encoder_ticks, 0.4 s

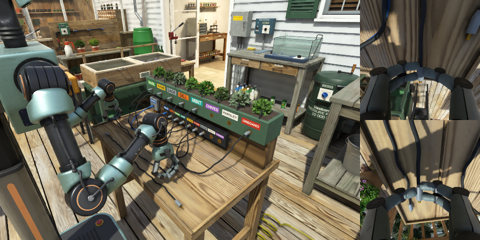R joints -8 29 125 19 -112 15, 367 -366 42, 5 -20 -98, 100 -4 6, 5, tips 0 -13 130, 12 8 130, -12 10 131. L joints 1 -8 120 -20 -113 -10, 414 255 43, 9 19 -98, -100 2 -9, 5, tips 0 13 130, 12 -9 131, -12 -10 131. Torso joints 708. Base. Camera 6 -895 629, 56 69 -47, 77 -64 -3
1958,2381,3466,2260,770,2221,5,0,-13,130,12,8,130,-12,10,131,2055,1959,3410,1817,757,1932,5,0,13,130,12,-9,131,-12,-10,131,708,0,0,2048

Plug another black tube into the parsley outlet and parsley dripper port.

1955,2413,3492,2295,771,2253,0,0,10,110,12,-11,117,-12,-13,116,2025,1958,3462,1825,761,1926,0,0,-5,117,12,5,122,-12,7,121,708,0,0,2048
